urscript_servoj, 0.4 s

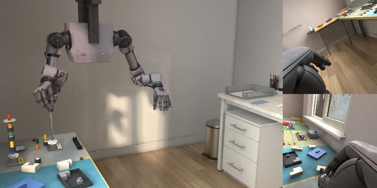R joints 2 12 127 -11 -76 57, 505 -353 981, 48 16 -86, 66 -72 23, 8, tips 23 40 123, 22 63 127, 5 63 127, -11 40 66, -27 38 60. L joints -23 27 130 20 -53 19, 403 306 862, 21 -17 -96, -97 4 -22, 96, tips 15 12 123, 26 -105 124, 5 -106 125, -16 -106 122, -40 -102 103. Torso joints 526. Base. Camera 2037 -573 1379, -88 41 -22, 42 91 0
servoj([0.0269, 0.2018, 2.2081, -0.1909, -1.3236, 0.9924]) # right
rq_move(234) # right
set_thumb([0.023, 0.040, 0.123]) # right
set_index([0.022, 0.063, 0.127]) # right
set_middle([0.005, 0.063, 0.127]) # right
set_ring([-0.011, 0.040, 0.066]) # right
set_little([-0.027, 0.038, 0.060]) # right
servoj([-0.4078, 0.4779, 2.2724, 0.3546, -0.9191, 0.3269]) # left
rq_move(0) # left
set_thumb([0.015, 0.012, 0.123]) # left
set_index([0.026, -0.105, 0.124]) # left
set_middle([0.005, -0.106, 0.125]) # left
set_ring([-0.016, -0.106, 0.122]) # left
set_little([-0.040, -0.102, 0.103]) # left
set_torso([0.526])
set_base([0.000, 0.000, 0.0000])

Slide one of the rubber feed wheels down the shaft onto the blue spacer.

servoj([-0.0533, 0.1516, 2.0557, -0.2468, -1.1251, 1.0162]) # right
rq_move(255) # right
set_thumb([0.016, 0.047, 0.120]) # right
set_index([0.021, 0.051, 0.122]) # right
set_middle([0.005, 0.053, 0.122]) # right
set_ring([-0.011, 0.040, 0.063]) # right
set_little([-0.027, 0.038, 0.058]) # right
servoj([-0.4114, 0.4947, 2.2778, 0.3558, -0.9172, 0.3418]) # left
set_torso([0.524])
set_base([0.000, 0.000, -0.0001])
